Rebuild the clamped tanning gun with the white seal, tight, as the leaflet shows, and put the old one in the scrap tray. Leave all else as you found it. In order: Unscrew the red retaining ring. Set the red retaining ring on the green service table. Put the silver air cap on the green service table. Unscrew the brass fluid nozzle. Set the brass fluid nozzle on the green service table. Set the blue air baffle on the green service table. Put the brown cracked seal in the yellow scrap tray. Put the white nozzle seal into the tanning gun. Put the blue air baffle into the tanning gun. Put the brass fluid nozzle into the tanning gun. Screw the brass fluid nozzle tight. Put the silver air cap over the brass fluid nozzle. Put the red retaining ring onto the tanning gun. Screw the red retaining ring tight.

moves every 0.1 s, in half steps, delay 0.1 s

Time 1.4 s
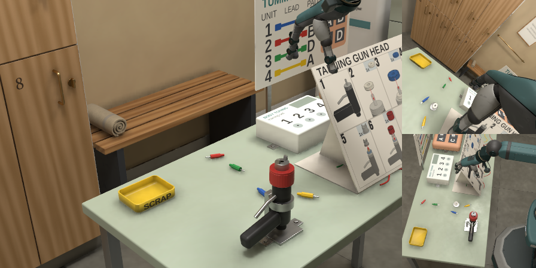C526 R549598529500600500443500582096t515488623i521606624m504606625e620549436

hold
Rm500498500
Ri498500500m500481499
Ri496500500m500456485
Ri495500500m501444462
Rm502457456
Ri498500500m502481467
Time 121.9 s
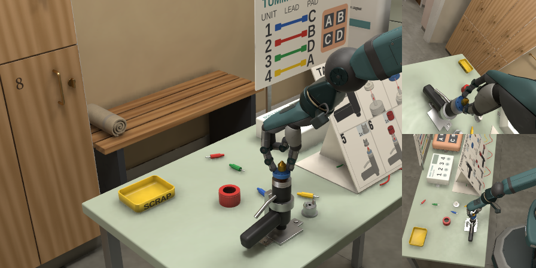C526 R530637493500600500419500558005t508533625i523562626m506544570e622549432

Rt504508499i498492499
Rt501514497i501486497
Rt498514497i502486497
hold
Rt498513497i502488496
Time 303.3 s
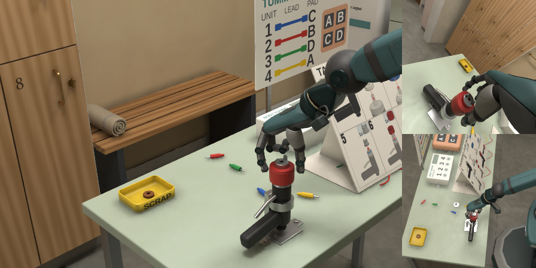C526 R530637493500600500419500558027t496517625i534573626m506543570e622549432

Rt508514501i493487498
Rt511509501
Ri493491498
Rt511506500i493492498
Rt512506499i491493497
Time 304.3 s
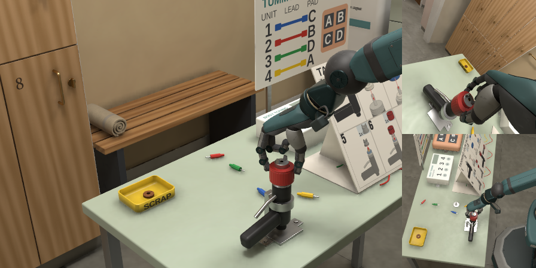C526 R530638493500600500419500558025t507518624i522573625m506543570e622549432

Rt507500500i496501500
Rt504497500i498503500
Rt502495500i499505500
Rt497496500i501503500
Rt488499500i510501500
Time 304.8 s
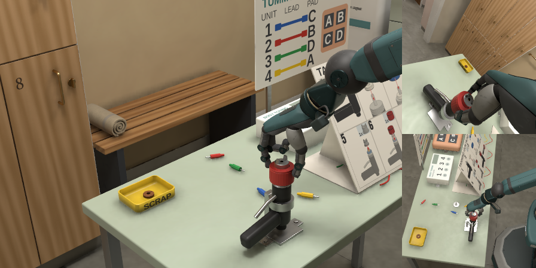C526 R530637493500600500419500558030t517515625i514577625m506543570e622549432

Rt480504500i519496500
Rt478509499i521491500
Rt486510499i514491500
Rt496512500i503489499
Rt505514501i495488498
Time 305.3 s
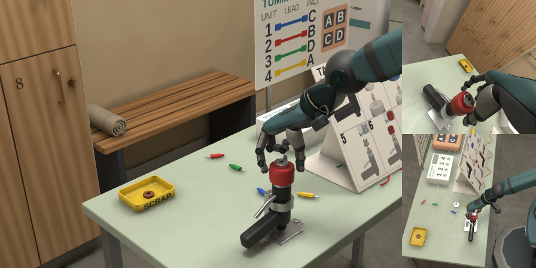C526 R530637493500600500419500558023t494519624i536571626m506543570e622549432

Rt509514500i493487497
Rt510508501i493491498
Rt511507500
Rt512506500i491492498
Rt513506499i490493497
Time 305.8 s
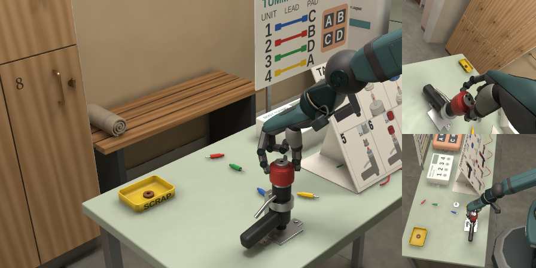C526 R530638493500600500419500558016t497525625i534567625m506543570e622549432

Rt514507498i489493497
Rt515508498i489492497
Rt515510498i490491498
Rt513511498i492490498
Rt510512498
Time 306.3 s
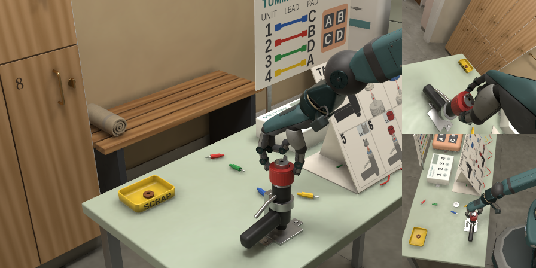C526 R530638493500600500419500558025t510518625i520573625m506543570e622549432

Rt505498499i497502500
Rt503495499i499505500
Rt500495500
Rt492497500i506503500
Rt483502500i516498500
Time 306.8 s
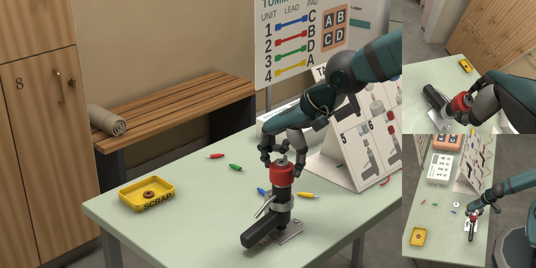C526 R530637493500600500419500558032t517514624i514578625m506543570e622549432

Rt477508500i521493500
Rt482510499i517491500
Rt492511500i507490500
Rt503513501i498488499
Rt508513501i493487498
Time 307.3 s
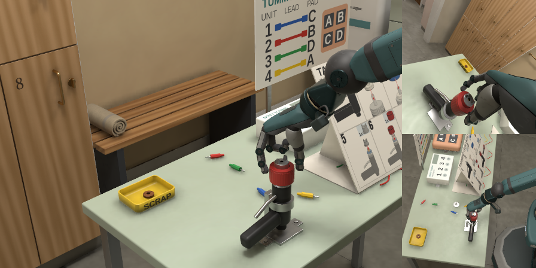C526 R530637493500600500419500558022t493520624i536571625m506543570e622549432

Rt510509501
Rt511508501i493491498
Rt511507500i492491497
Rt512506499i490492497
Rt514507499i489492497
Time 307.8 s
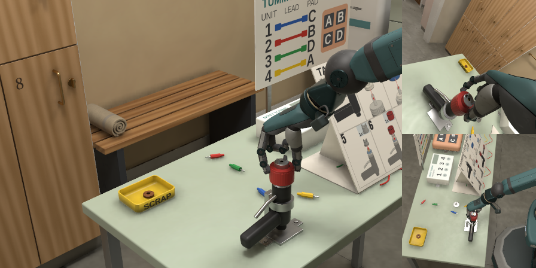C526 R530637493500600500419500558016t497524625i534568626m506543570e622549432

Rt516508498i489492497
Rt515509498i489491497
Rt514511498i490489498
Rt512512498
Rt506499499i496501500
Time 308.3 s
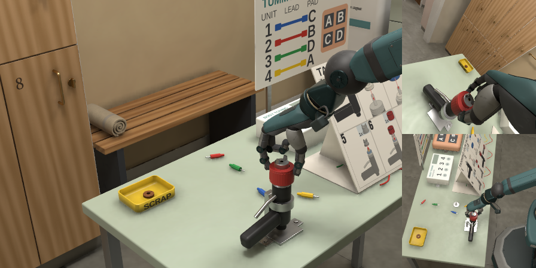C526 R530638493500600500419500558026t512517625i518574625m506543570e622549432

Rt503496500i499503500
Rt501495500i499505500
Rt496497500i504503500
Rt486500500i512500500
Rt478505500i520495500
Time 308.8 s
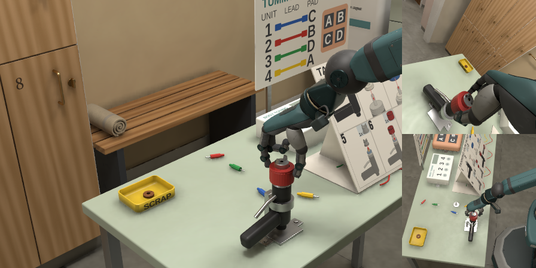C526 R530637493500600500419500558033t517513625i514579626m506543570e622549432

Rt479509499i520491500
Rt488511499i512490499
Rt499512500i501489499
Rt507513501i494487498
Rt509512500i493488498
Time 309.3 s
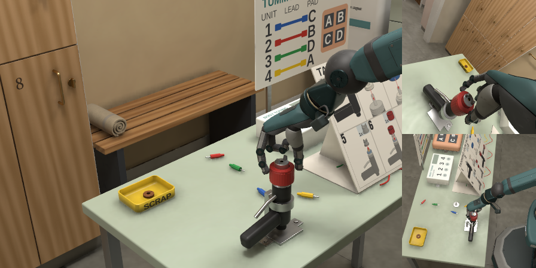C526 R530637493500600500419500558020t493522624i537569625m506543570e622549432

Rt510507501i493491498
Rt511506500
Rt513506500i491493498
Rt514506499i490493497
Rt515507499i489493497
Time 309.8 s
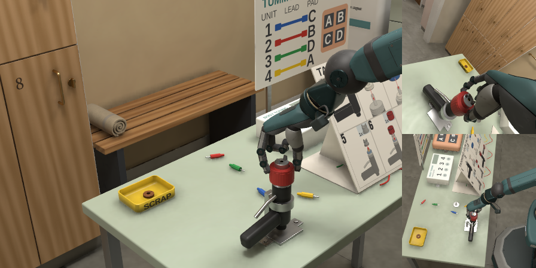C526 R530637493500600500419500558016t497524625i533567626m506543570e622549432

Rt516508498i489492497
Rt515510498i490490498
Rt513512498i492489498
Rt511513498
Rt505498500i497502500
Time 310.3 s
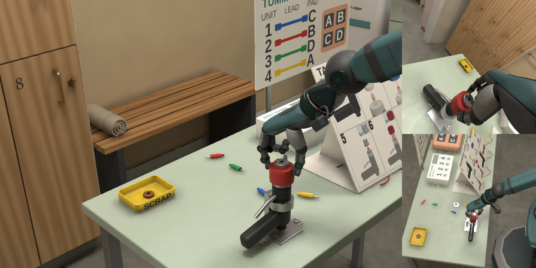C526 R530638493500600500419500558027t512517625i516574625m506543570e622549432

Rt503495499i499505500
Rt500496500i501505500
Rt491498500i509502500
Rt481503500i518497500
Rt477508500i521492500
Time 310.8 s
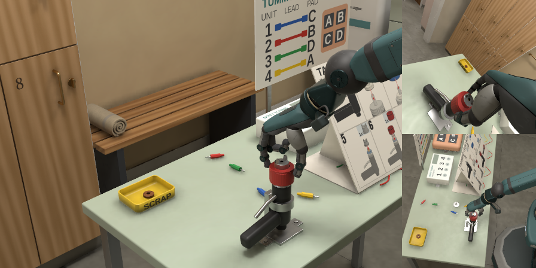C526 R530637493500600500419500558033t517513624i514579625m506543570e622549432

Rt483510499i515491500
Rt494511500i505489499
Rt505513501i497488499
Rt509514501i493487498
Rt510508501i493491498
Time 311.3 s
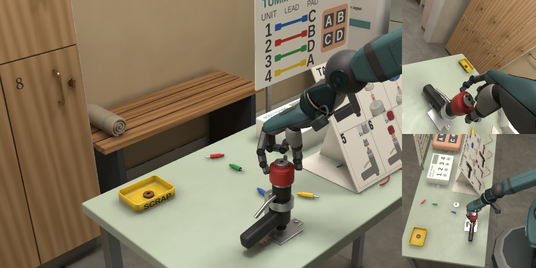C526 R530637493500600500419500558017t493523624i536568625m506543570e622549432

Rt510506500
Rt512506500i492492498
Rt513506499i491493497
Rt514506499i489493497
Rt515507498i488493497
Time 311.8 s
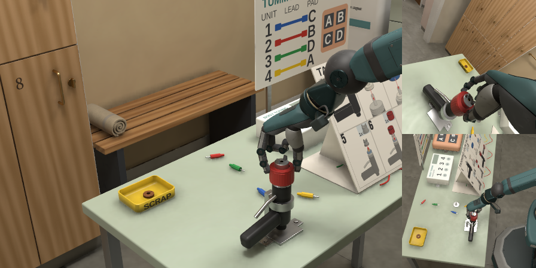C526 R530638493500600500419500558018t499523625i531569626m506543570e622549432

Rt515509498i489491498
Rt514511498i491490498
Rt511512498
Rt506499500i497502500
Rt503496499i499504500
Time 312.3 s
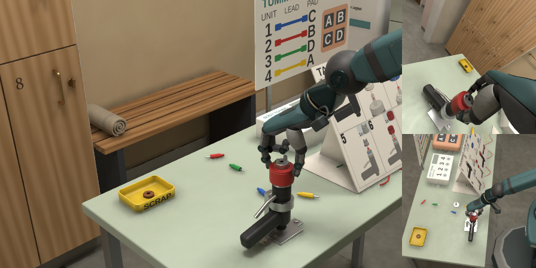C526 R530638493500600500419500558026t515517625i514574625m506543570e622549432

Rt501495500i499505500
Rt494496500i505503500
Rt484500500i514499500
Rt478507500i521494500
Rt480510499i519491500
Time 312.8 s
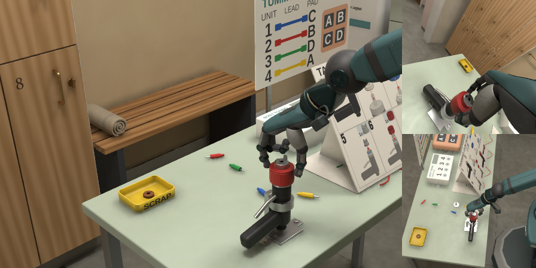C526 R530637493500600500419500558034t514512625i516579626m506543570e622549432

Rt490511499i510490499
Rt501513500i500488499
Rt508514501i494487498
Rt511509501i493490498
Rt510507501i493491498
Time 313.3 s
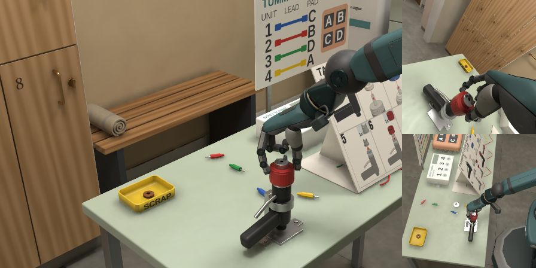C526 R530637493500600500419500558014t494526624i536566625m506543570e622549432

Rt511506500i492492498
Rt512506499i491493497
Rt514506499i489493497
Rt515507498i489493497
Rt515508498i489492497
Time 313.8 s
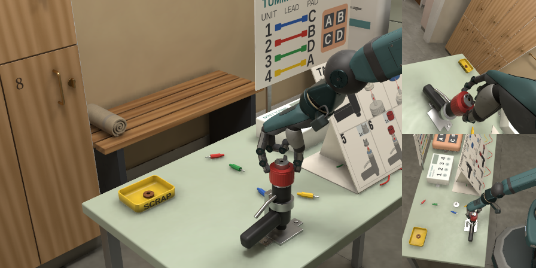C526 R530638493500600500419500558020t501521624i529570625m506543570e622549432

Rt514510498i490490498
Rt512511498
Rt506511498
Rt503506499i499494499
Rt503498500i499502500
